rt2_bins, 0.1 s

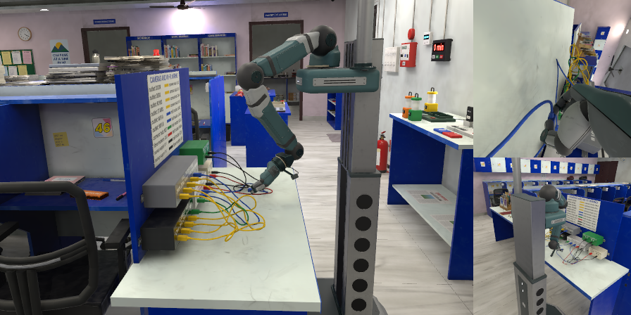R 338 142 48, 76 -17 -63, 22 98 0, 4, tips 18 33 107, 18 58 108, 7 44 63. Base. Camera 282 1582 546, 7 -97 -24, -100 -7 -3

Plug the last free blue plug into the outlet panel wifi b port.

0 127 130 134 130 128 130 255 128 128 128 128 128 128 128 128 128 128 128 128
